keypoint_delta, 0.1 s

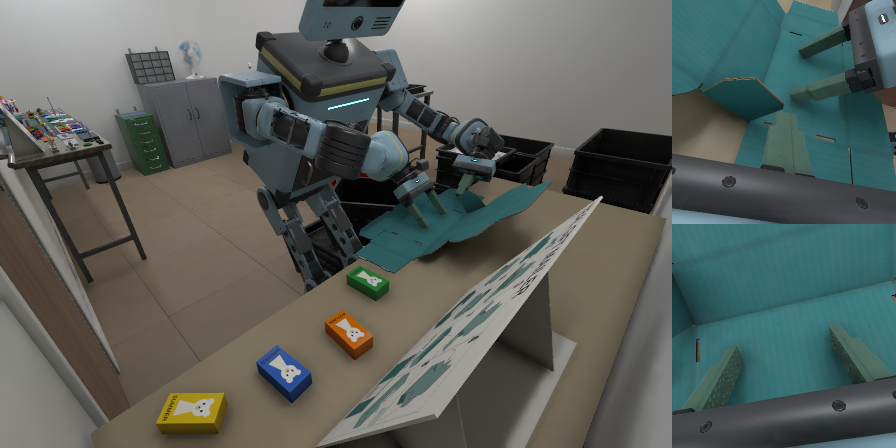R 249 460 809, 51 71 -49, -69 0 -72, 88. L 345 426 886, -55 52 -65, -76 1 65, 0. Base. Camera 478, -3 50 87, 100 5 0

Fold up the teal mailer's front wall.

R515492483471533528471533528 L464498548501498498502498498
